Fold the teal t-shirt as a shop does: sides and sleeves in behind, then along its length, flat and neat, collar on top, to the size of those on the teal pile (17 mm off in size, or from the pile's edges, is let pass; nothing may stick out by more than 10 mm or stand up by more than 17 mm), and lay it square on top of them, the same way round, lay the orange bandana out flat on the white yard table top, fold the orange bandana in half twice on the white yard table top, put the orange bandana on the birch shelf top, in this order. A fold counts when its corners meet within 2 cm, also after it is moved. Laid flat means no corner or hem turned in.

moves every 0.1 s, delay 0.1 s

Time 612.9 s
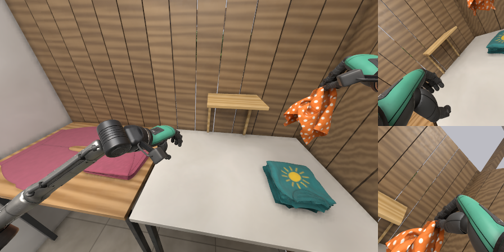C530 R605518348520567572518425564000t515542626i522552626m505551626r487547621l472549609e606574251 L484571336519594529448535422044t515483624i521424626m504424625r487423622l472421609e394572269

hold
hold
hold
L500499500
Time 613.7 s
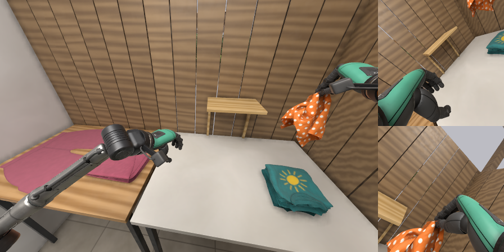C530 R606521350520567572518426564000t515542626i522552626m505551626r487547621l472549609e605575251 L484573337519594528448534421044t515483624i521424626m504424625r487423622l472421609e394574269

hold
R496501500500499500500 L499502500501501499500t500503500i500497500m500497500r500497500l500496500
R491502500499497500500 L498504500t500509500i500491500m500491500r500491500l500492500
R485504501499496500500 L496508501502502498500t500512500i500488500m500488500r500488500l501491500
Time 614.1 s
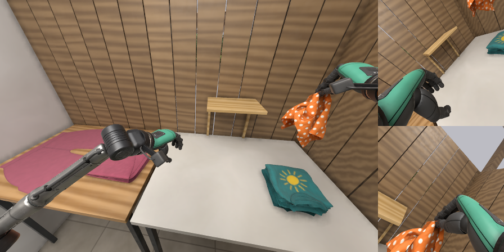C530 R605521350520567572518426564000t515542626i522552626m505551626r487547621l472549609e605575251 L484574337519594529448534422045t515483624i521423626m504423625r487422622l472421609e394574269

R481504501499495500500 L495511502503502497500t500510500l501494500
R476507502498493500500 L494515502505503496500m500495500
R472509502498491500500 L494517501505504496500i500498500
R469511502497490499500 L495519501505504495500l500498500
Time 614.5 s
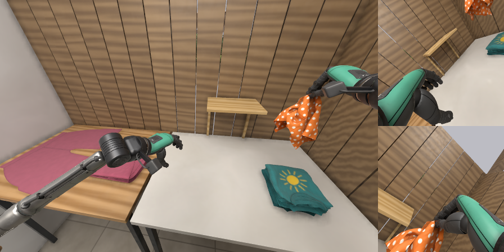C530 R598523350515568572513427567000t515542626i522552626m505551626r487547621l472549609e604576251 L483578338523592532447539425068t515495624i521412626m504411625r487411622l473411609e390574263

R466512502497490500500 L496520502506504495500
R465512503497489500500 L497520502506504495500l499498499
R464513503497489500500 L497520502506504495500
R464513503497489500500 L499520502506504495500
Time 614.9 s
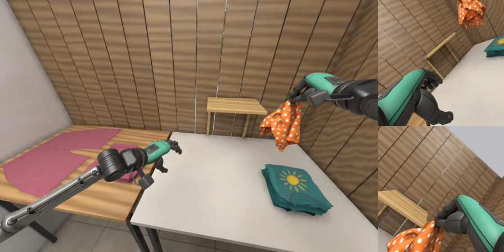C530 R584528351505571570503430571000t515542626i522552626m505551626r487547621l472549609e602578252 L481586339531587537446549431070t515496624i521411626m504411625r487410622l473411609e386573255

R465514503498489500500 L500520502505504495500
R466514503498489500500 L502520501505505495500
R465515503497489500500 L503520501506504495500
R465515503497489500500 L504521501506504495500
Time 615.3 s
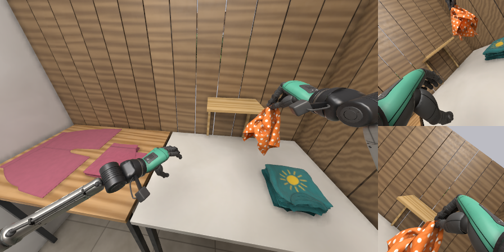C530 R570534352495574567492432573000t515542626i522552626m505551626r487547621l472549609e599580253 L481594340539582542446557439070t515496624i521411626m504411625r487410622l473412609e385574250

R466516504497489500500 L506520501506504495500
R466517504497488500500 L507519501505504495500
R466517503497489499500 L508518500505504495500
R467517503497489499500 L507515500504504496500
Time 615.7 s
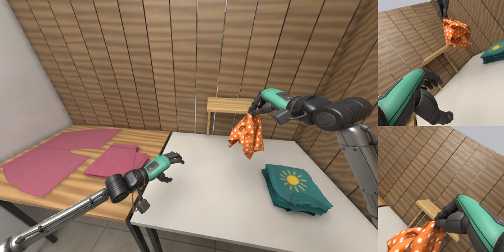C530 R555541354485577562480436574000t514542626i522552626m505551626r487547621l472549609e596581255 L484602341547575546447566447070t515496624i521411626m504411625r487410622l473412609e387576249

R467517503497489500500 L506513500504503497500
R469517503498490500500 L505509501503502497500
R472516502498491500500 L504507500
R477514502498492500500 L502503500501501499500
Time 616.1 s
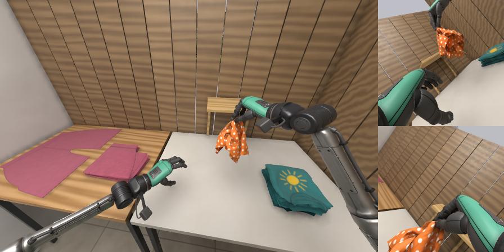C530 R542548355477579557468439573000t514542626i522552626m505551626r487547621l472549609e593582257 L487607341553570548448571453070t515496624i521411626m504411625r487410622l473412609e388577250

R481511502498493500500
R485508502499495500500
R490506501499496500500
R495503500
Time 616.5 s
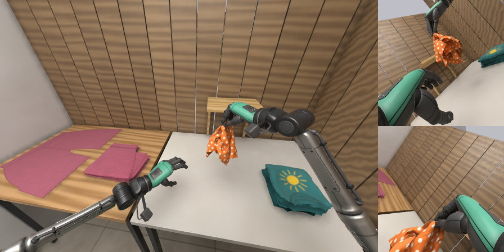C530 R533553356472581552461441571000t514542626i522552626m505551626r487547621l472549609e590583259 L487608341554569548448572454070t515496624i521411626m504411625r487410622l473412609e388577251

hold
hold
R500500500
hold
